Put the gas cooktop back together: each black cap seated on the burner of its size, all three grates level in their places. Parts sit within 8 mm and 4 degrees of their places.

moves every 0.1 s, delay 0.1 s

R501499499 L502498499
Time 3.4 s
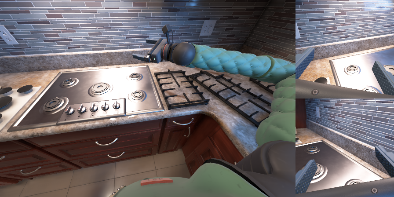C545 R496543381419507558553467579110e664559336 L334532318516507598595526482110e333624183 E485545

E510500
E535499
E569498
E600497
E618497
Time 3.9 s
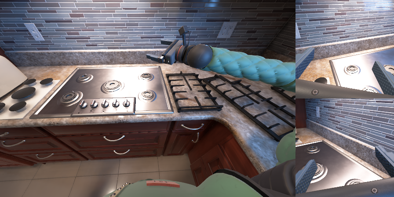C545 R521543380429507570565467569110e680559307 L352532345533507594591525466110e328624213 E495544

E617497
E597497
E563498
hold
hold
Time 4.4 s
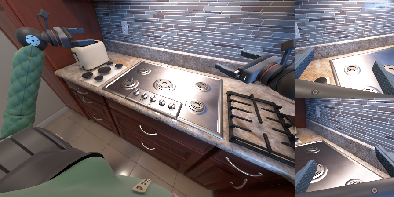C544 R594544351473507596590467528110e696559210 L429532404575507566562525426110e343624301 E524544

hold
hold
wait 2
R501498498
R501496498 L500496499
R501493498e500495502 L500492499e499492501
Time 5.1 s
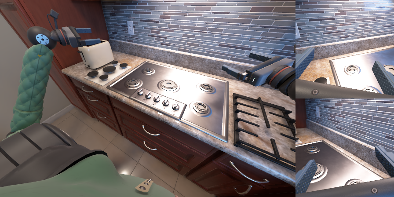C544 R597544349476507597591467525110e695559205 L434532406577507564560525425110e345624305 E526544

R500488499e500490502 L500488498e500488500
R500483498e500485503 L501483497e500483500
R500480498e500483502 L501480498e500480501
R501476498e500479502 L501475499e499475502
R501473499e500476503 L500471499e498472503
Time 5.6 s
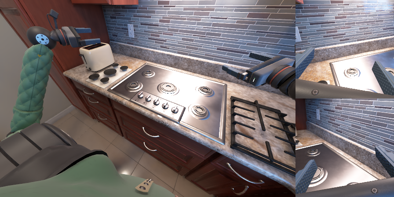C544 R597543349476507597591467525110e695560205 L434532406577507564560525425110e345625305 E526544

R501471499e500475503 L500469498e498471504
R500474498e500477503 L500474498e499474502
R500475498e500478503 L501475498e499475502
R501477498e500479503 L501476498e499476502
R501477498e500480502 L501477498e499477501
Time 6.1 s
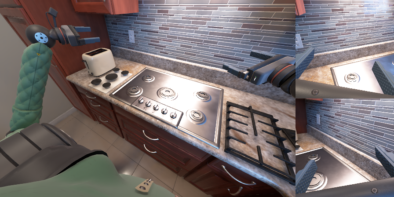C544 R597542349476507597591467525110e695559205 L434530406577507564560525425110e345624306 E526544

R501478498e500480503 L501477498e499477501
R500479498e500481503 L500478498e500478501
R500478499e500480503 L500477498e499477501
R500478499e500480503 L501478498e499477501
R501477498e500480502 L501477498e499477502
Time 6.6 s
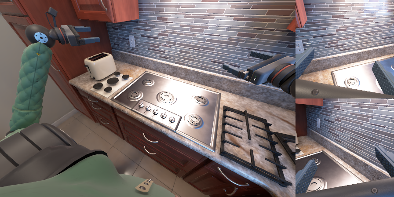C544 R597542349476507597591467525110e695559205 L433530406577507564560525425110e345624306 E526544

R501479498e500481502 L500478498e500478502
R501478498e500480503 L500477498e499477502
R500479498e500481503 L501478498e499478501
R500478498e500481503 L501478498e499478501
R501478498e500481503 L501478498e499477501
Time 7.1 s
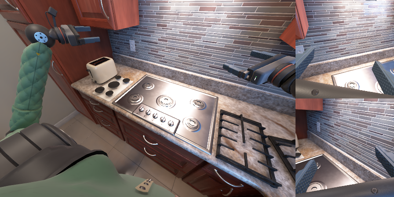C544 R597542349476507597591467525110e695559205 L434530406577507564560525425110e345624306 E526544

R501479498e500481503 L500478498e499478501
R501479498e500481503 L500478498e500478501
R500478498e500480503 L501477498e500477502
R500477498e500479503 L501476498e499476502
R501478498e500480503 L501478498e499477501
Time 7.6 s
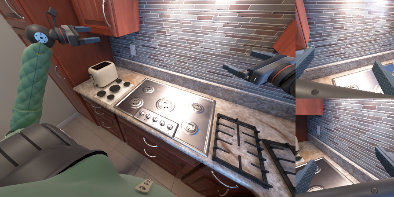C544 R597542349476507597591467525110e695559205 L434530406577507564560526425110e345624306 E526544

R501478498e500480503 L500478498e499477501
R501480498e500481503 L500479498e500478501
R500484498e500484503 L501483498e501481499
R501488498e500488503 L501488498e501486499
R501493498e500494503 L501493498e500492500
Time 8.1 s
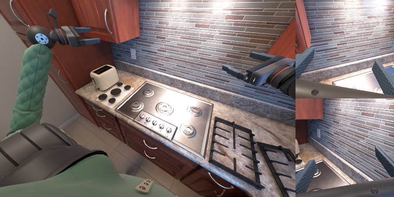C544 R597544349476507597591467525110e695560205 L434532406577507564560525425110e345625305 E526544

hold
hold
hold
B500502502
B499508509
B498516518
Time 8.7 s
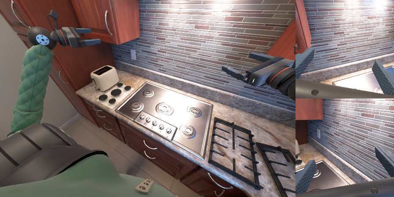C544 R597544349476507597591467525110e695559205 L434532406577507564560526425110e345625305 E526544

B497525527
B496533536
B494540544
B493545550
B493550556
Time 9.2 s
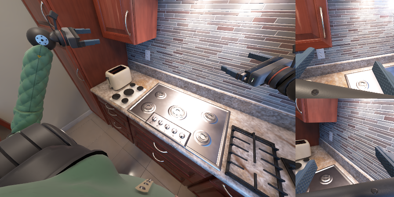C544 R596544349476507597591467525110e694559206 L432532406577507564561525425110e344625304 E526544

R500498497 B492553558
B491555560
B492554560
B493551557
B493548553
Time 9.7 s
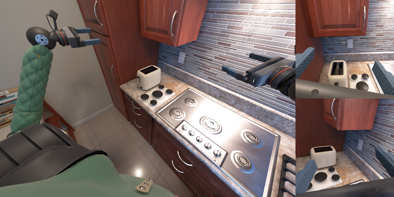C544 R597544348476507597591467525110e695559204 L433532406577507564560525425110e345625304 E526544

L503497497 B493543548
B495536540
B496530533
B497521523
B499511513
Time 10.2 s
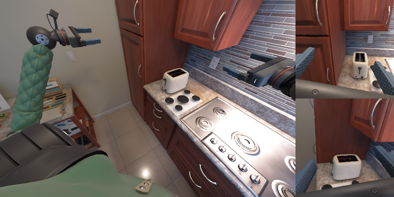C544 R598544348476507597591467525110e697559202 L435532405577507564560525424110e347624304 E526544

hold
hold
hold
hold
hold
